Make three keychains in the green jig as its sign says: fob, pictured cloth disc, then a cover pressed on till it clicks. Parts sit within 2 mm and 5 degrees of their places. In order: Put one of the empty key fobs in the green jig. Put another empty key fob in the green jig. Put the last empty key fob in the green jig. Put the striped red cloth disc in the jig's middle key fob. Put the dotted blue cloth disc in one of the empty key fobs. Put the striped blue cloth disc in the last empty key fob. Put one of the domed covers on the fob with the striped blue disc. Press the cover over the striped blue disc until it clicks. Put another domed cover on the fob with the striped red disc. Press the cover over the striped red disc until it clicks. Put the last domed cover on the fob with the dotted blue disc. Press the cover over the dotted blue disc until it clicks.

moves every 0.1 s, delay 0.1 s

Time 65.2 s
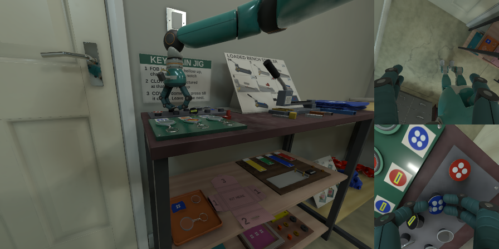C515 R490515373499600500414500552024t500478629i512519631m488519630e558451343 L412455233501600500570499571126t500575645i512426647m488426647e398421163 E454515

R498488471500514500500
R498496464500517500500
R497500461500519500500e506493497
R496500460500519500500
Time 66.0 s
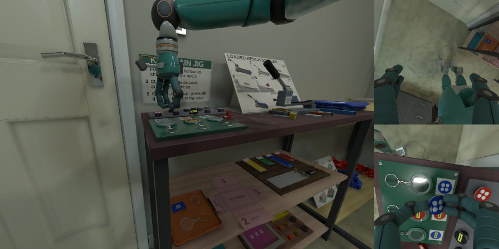C515 R484511341499600501449499586023t500478629i512519631m488519630e559446340 L409455231501600500570499571126t500575645i512426647m488426647e396421161 E454515

R498510476500512500500
R499515486500507500500
R500514494499503500500
R500510499
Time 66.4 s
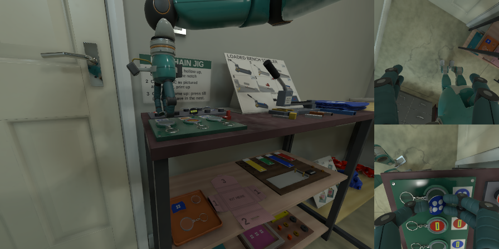C515 R484515332500600501462499593023t500478629i512519631m488519630e557447341 L409455231501600500570499571126t500575645i512426647m488426647e396421161 E454515

R500505500
hold
hold
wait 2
R500500500500503500500
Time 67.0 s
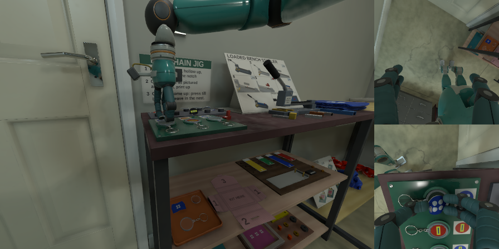C515 R484517332500600500462500593023t500478629i512519631m488519630e557448341 L409455231501600500570499571126t500575645i512426647m488426647e396421161 E454515

R500501500500505500500
R499502500500505500500
R499502500500504500500
R500501500
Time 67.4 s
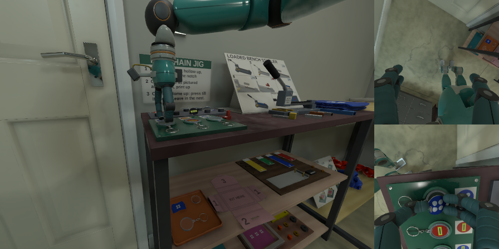C515 R484518332500600500467500595023t500478629i512519631m488519630e557448341 L409455231501600500570499571126t500575645i512426647m488426647e396421161 E454515

hold
hold
hold
Rt500499500i500501500m500501500
Rt500496500i500505500m500505500
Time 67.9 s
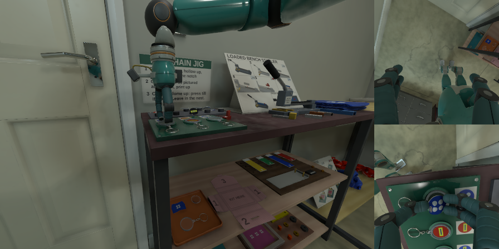C515 R484518332500600500469500595023t500478629i512519631m488519630e557448341 L409455231501600500570499571126t500575645i512426647m488426647e396421161 E454515

Rt500491501i500510500m500510500
Rt500491501i500510500m500510500
hold
hold
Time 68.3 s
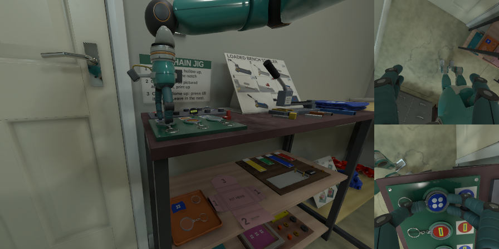C515 R484518332500600500469500595038t500471630i512527631m488527631e557448341 L409455231501600500570499571126t500575645i512426647m488426647e396421161 E454515

hold
Rt500500499
hold
hold
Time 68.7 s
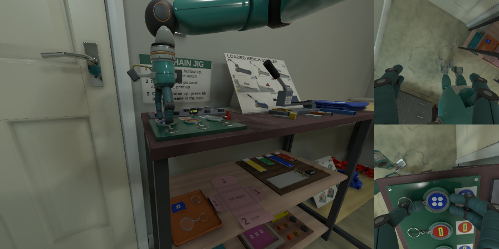C515 R484518332500600500469500595044t500468630i512530631m488530631e557448341 L409455231501600500570499571126t500575645i512426647m488426647e396421161 E454515

hold
hold
hold
hold
